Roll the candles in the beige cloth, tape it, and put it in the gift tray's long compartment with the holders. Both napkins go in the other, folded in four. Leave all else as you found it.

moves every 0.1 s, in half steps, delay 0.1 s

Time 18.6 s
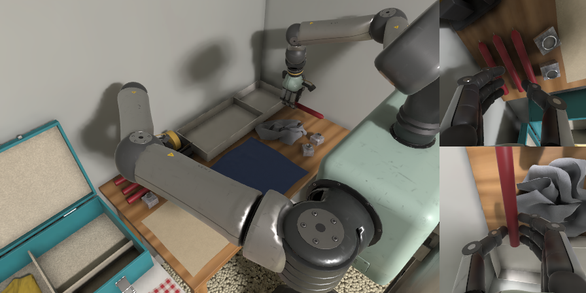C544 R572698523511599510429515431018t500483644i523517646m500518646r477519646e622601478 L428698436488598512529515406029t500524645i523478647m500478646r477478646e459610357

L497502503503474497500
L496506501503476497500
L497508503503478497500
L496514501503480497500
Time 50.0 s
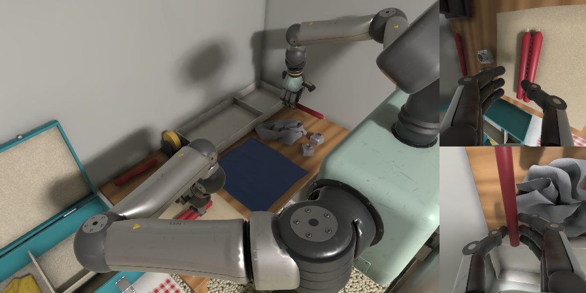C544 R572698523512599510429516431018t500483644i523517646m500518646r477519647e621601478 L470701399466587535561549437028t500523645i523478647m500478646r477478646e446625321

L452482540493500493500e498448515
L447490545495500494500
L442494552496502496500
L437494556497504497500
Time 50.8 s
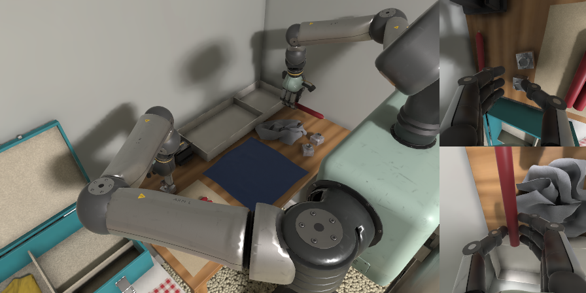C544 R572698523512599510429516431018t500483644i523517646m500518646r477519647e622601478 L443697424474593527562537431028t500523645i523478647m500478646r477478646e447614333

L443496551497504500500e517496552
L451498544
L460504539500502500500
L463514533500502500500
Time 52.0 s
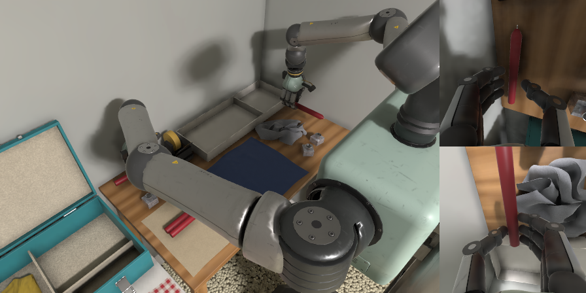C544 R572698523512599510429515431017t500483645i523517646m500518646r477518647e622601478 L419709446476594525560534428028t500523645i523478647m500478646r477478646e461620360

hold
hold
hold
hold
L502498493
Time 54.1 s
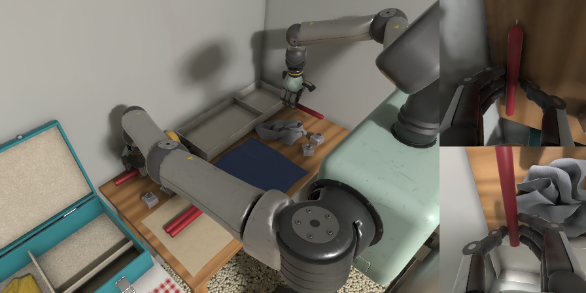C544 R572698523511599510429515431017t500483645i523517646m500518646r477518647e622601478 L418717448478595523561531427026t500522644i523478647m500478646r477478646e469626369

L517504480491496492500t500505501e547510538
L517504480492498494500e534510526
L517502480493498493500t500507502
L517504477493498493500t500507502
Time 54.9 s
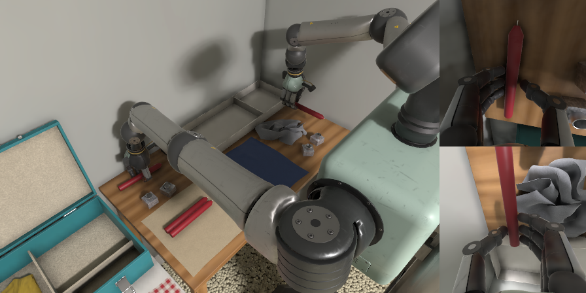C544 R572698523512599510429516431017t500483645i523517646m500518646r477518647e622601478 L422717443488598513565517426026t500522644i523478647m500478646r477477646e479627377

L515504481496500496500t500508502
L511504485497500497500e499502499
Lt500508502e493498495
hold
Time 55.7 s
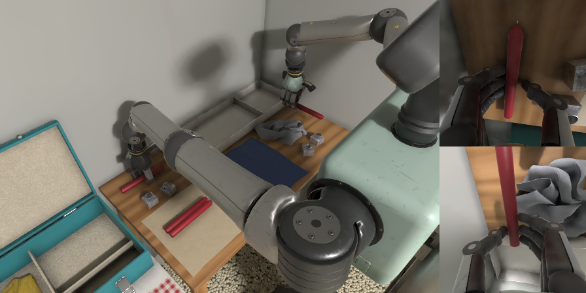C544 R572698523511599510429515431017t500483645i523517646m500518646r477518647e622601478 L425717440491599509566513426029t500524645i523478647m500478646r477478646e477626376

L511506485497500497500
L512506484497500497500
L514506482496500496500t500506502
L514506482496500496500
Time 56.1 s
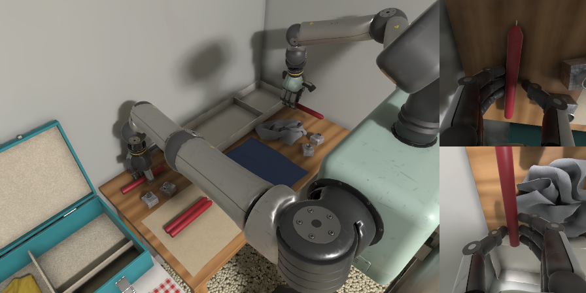C544 R572698523511599510429515431017t500483645i523517646m500518646r477518647e622601478 L426717439493599508567511426029t500525645i523478647m500478646r477478646e477626377

L512506486t500501501i500502500m500501500r500501500
L509506489499500499500t500498500i500501500
Lt500495499i500503499m500502500r500502500
Lt500490497i500506498m500505499r500505499
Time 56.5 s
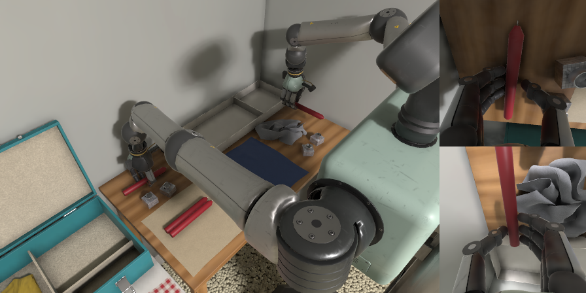C544 R572698523511599510429515431017t500483645i523517646m500518646r477518647e622601478 L427718438495600505567507426028t500524645i523479647m500478646r477478646e478626377

Lt500485495i500509498m500508498r500508498
Lt500485495i500508498m500508498r500508498
Li500507498m500507498r500508498
Li500508498
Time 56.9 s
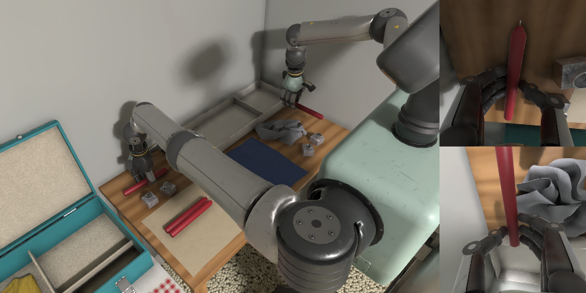C544 R572698523511599510429515431017t500483645i523517646m500518646r477518647e622601478 L428718437496600505567507426018t500518643i523483646m500482646r477481646e478626377

Lm500507498
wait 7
L503496495
L503490495
L503480492501500501500
L505470490
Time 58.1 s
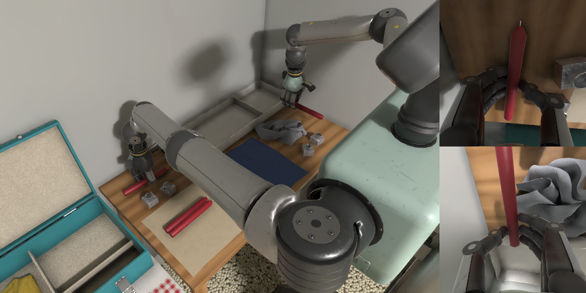C544 R572698523512599510429515431017t500483645i523517646m500518646r477518647e622601478 L427718438495600505567507426018t500518644i523483646m500482646r477482646e478626377

L505464490501500501500
L508464491
L505462490501500501500
L506462489
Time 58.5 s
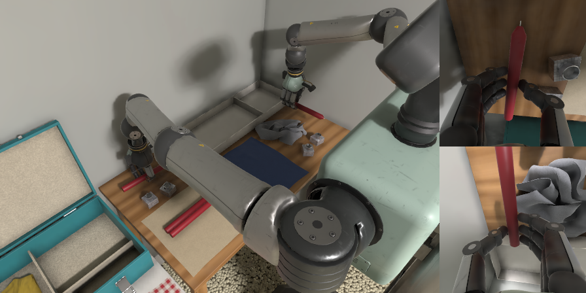C544 R572698523512599510429516431017t500483645i523517646m500518646r477518647e622601478 L428712437494600505567508426018t500518644i523483646m500482646r477482646e472620373

L514464482
L520464477503500500500
L529462469503498500500e456462445
L538462461501496501500e462452446
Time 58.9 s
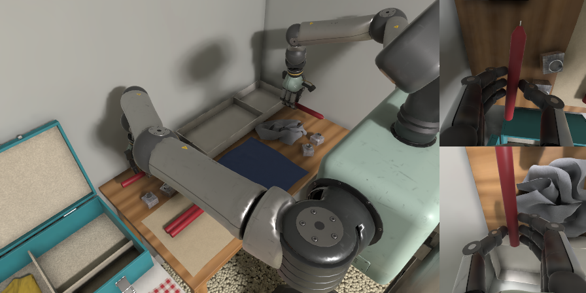C544 R572698523512599510429515431017t500483645i523517646m500518646r477518647e622601478 L430704435493600507567509426018t500518644i523483646m500482646r477482646e463613364

L543472458e470458452
L545482457500498500500e474474453
L546490456500496497500
L548498452
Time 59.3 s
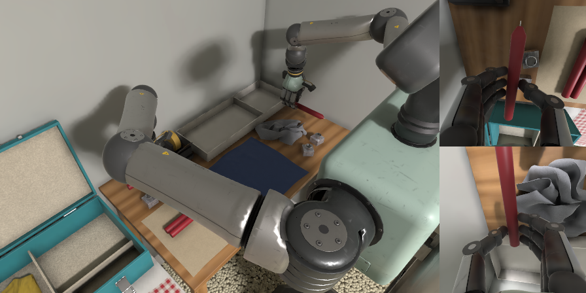C544 R572698523511599510429515431017t500483645i523517646m500518646r477518647e622601478 L439698427492599508569511428018t500518644i523483646m500482646r477482646e455604351

L554502446499498499500
L558502445499498499500e485502465
L560504447497498497500e489488470
L557504449497498497500e494482478
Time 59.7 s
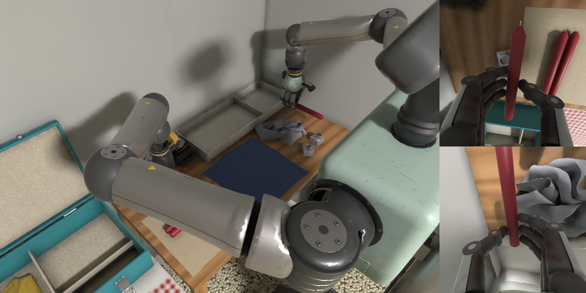C544 R572698523512599510429515431017t500483645i523517646m500518646r477518647e622601478 L450698416493600507570510430018t500518644i523483646m500482646r477482646e450604341

L548508454497498497500e495490483
L540508461497498497500e494504484
L533512468497498497500e496512493
L527518473497498497500e496510493
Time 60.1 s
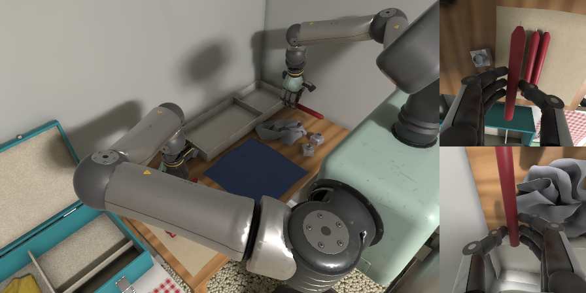C544 R572698523512599510429515431017t500483645i523517646m500518646r477518647e622601478 L461700407494600505572508431018t500518644i523483646m500482646r477482646e449602336

L524526476497498497500
L521528478
L520530480497500497500
L517530482
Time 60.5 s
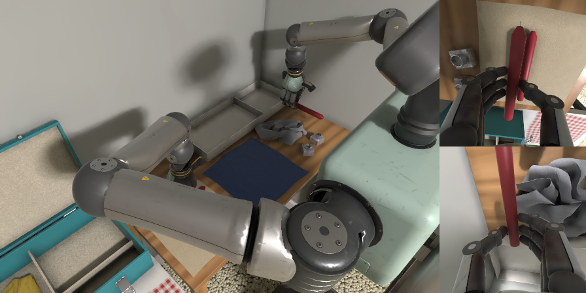C544 R572698523512599510429516431017t500483645i523517646m500518646r477518647e622601478 L466704402496600504573505431018t500518644i523483646m500482646r477482646e448605334

L512524486499498499500
L508514491
L503506495
hold
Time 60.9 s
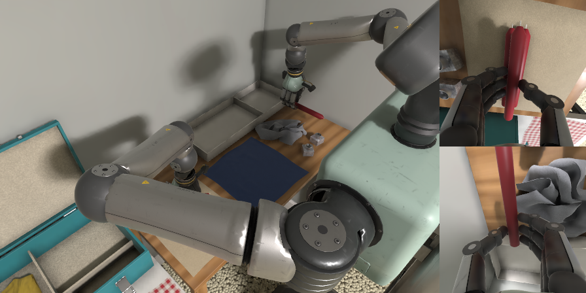C544 R572698523512599510429516431017t500483645i523517646m500518646r477518647e622601478 L469710399497600502573503432018t500518644i523483646m500482646r477482646e448608334

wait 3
L500498500
hold
L500498500
hold
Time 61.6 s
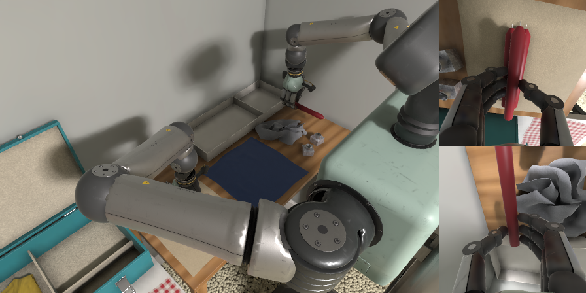C544 R572698523512599510429516431017t500483645i523517646m500518646r477518647e622601478 L469711399497600502573503432018t500518644i523483646m500482646r477482646e448608335

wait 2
L500500497
L500502497
L500504497
L499506499i500508497m500506499
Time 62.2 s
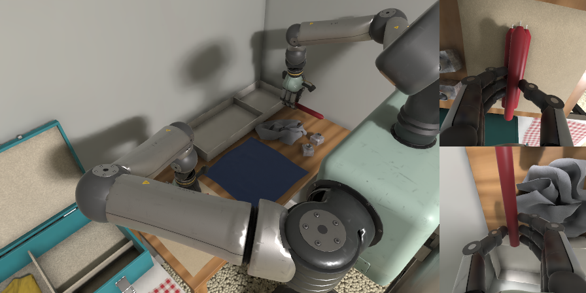C544 R572698523512599510429516431017t500483645i523517646m500518646r477518647e622601478 L469711400497600502573503432018t500518644i523483646m500482646r477482646e448608335

L499506499
L500506497
L501504499
L501502499
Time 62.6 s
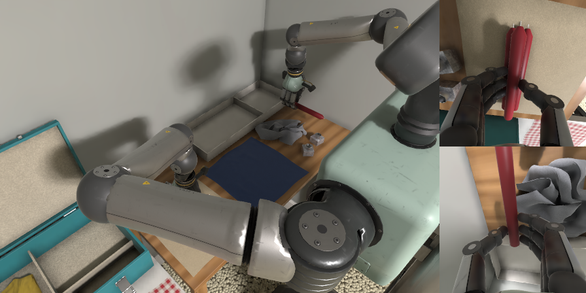C544 R572698523512599510429516431017t500483645i523517646m500518646r477518647e622601478 L469713400497600502573503432018t500518644i523483646m500482646r477482646e448609335

L500500497
hold
hold
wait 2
L500500497
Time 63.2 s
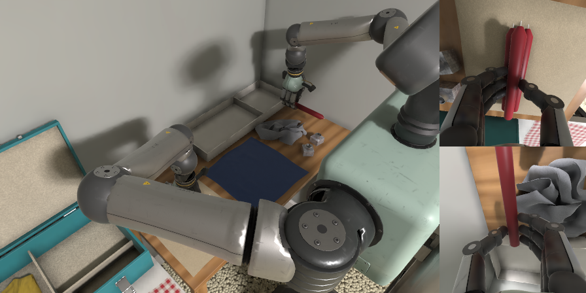C544 R572698523512599510429515431017t500483645i523517646m500518646r477518647e622601478 L469713400497600502573503432018t500518644i523484646m500483646r477482646e448610335

hold
L502500496
hold
L500500497
hold
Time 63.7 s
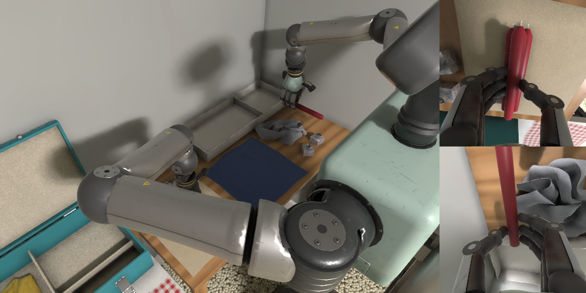C544 R572698523512599510429515431017t500483645i523517646m500518646r477518647e622601478 L469713400497600502573503432018t500518644i523484646m500483646r477482646e448610335

Lt500494498i500504499m500503499r500503499
Lt500501500i500501500m500501500r500501500
Li500499500m500499500r500499500
hold
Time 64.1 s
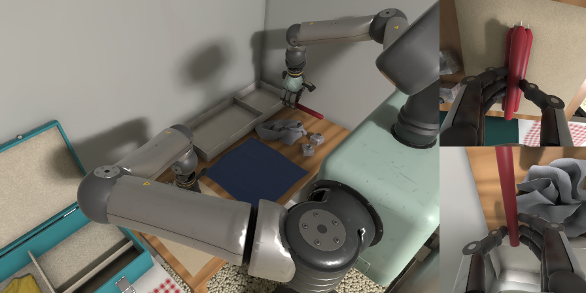C544 R572698523512599510429515431017t500483645i523517646m500518646r477518647e622601478 L469713400497600502573504432019t500519644i523483646m500482646r477481646e448610335

Lt500500499i500498500m500498500r500498500
Lt500501500m500498500r500498500
Li500498500
Lt500501500i500499500
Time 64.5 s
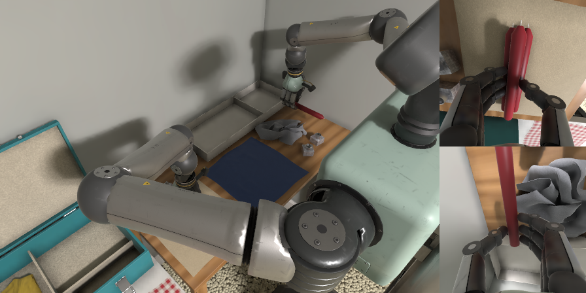C544 R572698523512599510429516431017t500483645i523517646m500518646r477518647e622601478 L469713400497600502573503432022t500520644i523481646m500480646r477479646e448610335

hold
hold
L500498497
hold
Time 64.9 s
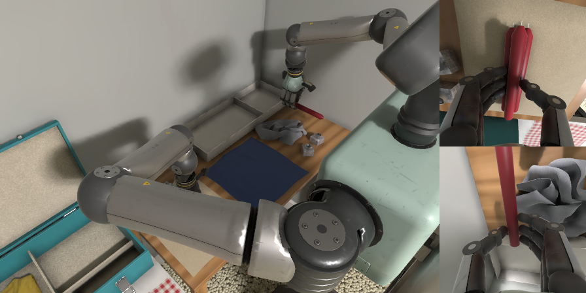C544 R572698523512599510429516431017t500483645i523517646m500518646r477518647e622601478 L469713400497600502573503432024t500521644i523481646m500480647r477479646e448610335

hold
L500496497
hold
hold
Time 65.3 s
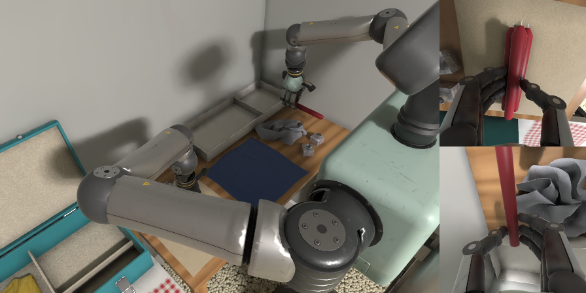C544 R572698523512599510429516431017t500483645i523517646m500518646r477518647e622601478 L469713400497600502573503432024t500521644i523481646m500480647r477479646e448610335

hold
R499496496 L500496497t500501500i500499500m500499500
R497492494500498500500 L500490497r500499500
R496488490 L500482497i500498500m500498500
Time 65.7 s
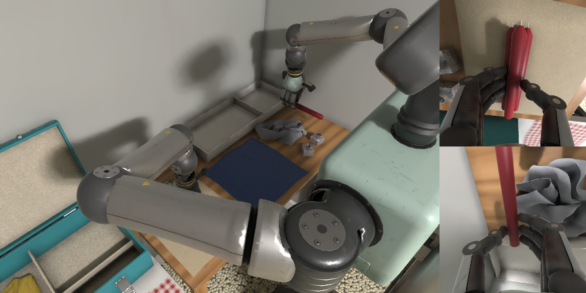C544 R571698522512599510429515431017t500483645i523517646m500518646r477518647e622601478 L469713400497600502573503432025t500522644i523480646m500479647r477479646e448610335

R494486487499496501500 L500476497500502500500i500499500
R491486484499496501500 L500472497t500502500i500497500m500497500r500498500
R490486482499496501500 L500470497t500503501
R490486482499494501500 L500472497500502500500t500504501i500496500m500497500r500497500
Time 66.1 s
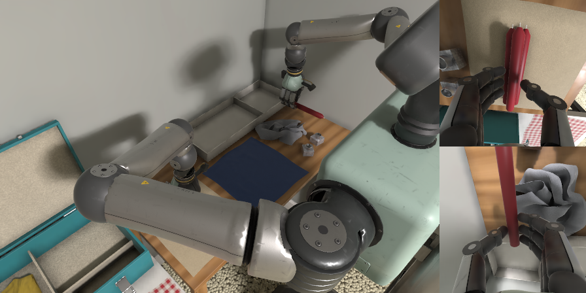C544 R570696520510599510431514429017t500483645i523517646m500518646r477518647e622600478 L469707399497600502573503431028t500523644i523478646m500477647r477477646e448607334

R490488480497492500500 L499474496500504500500e500478497
R484490474497492500500 L495472491500508500500t500503500
R479490468497490503500 L492470485500514500500i500498500m500499500r500498500
R475488463496488501500e487482498 L488470478499520499500t500502500m500499500
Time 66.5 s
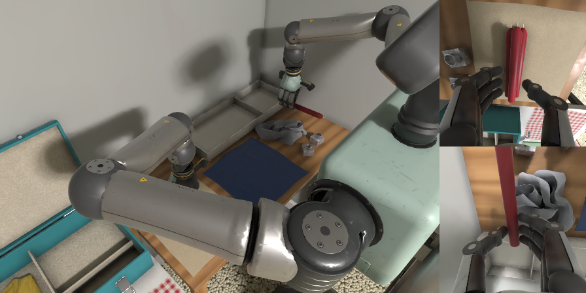C544 R567694515509599509435513425017t500483645i523517646m500518646r477518647e622599478 L468702399497600502569503428034t500526645i523475646m500475647r477475646e448603332

R472488460496486501500e479476497 L487470474499524499500t500502500m500499500e497472476
R467490454496484501500e480482499 L485470471499526499500i500499500m500499500e500472476
R467492451494482503500e482492500 L482470468499530499500i500499500m500499500r500499500e499476469
R463490450494482503500e480494499 L481470466499534499500m500499500e500470470
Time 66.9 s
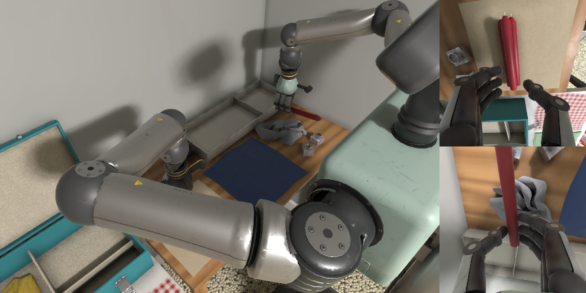C544 R560692506507600506444509418017t500483645i523517646m500518646r477518647e620595477 L465695393499600502554502416036t500528645i523474646m500474647r477474646e447597327

R463492447494482503500e476496500 L482472465497534500500t500501500i500499500m500499500r500499500e503464473
R462494446496480501500 L482474465499534499500m500499500e504472475
R462496446497480503500 L482476468499536499500t500501500i500499500m500499500r500499500
R462496446497482503500 L482480468499534499500
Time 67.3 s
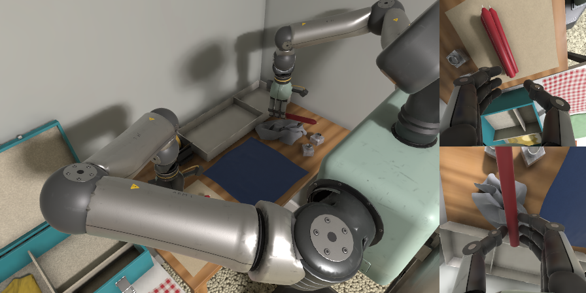C544 R552691495505600504457506410017t500483645i523517646m500518646r477518647e616594477 L461689386500600501531501405038t500529645i523473646m500473647r477473646e447591319

R463496447499482501500 L483482469499532499500
R465496448499480501500 L486484472500532500500
R463498450499480501500 L487486474499530501500
R462498448499480501500 L486488472499532501500
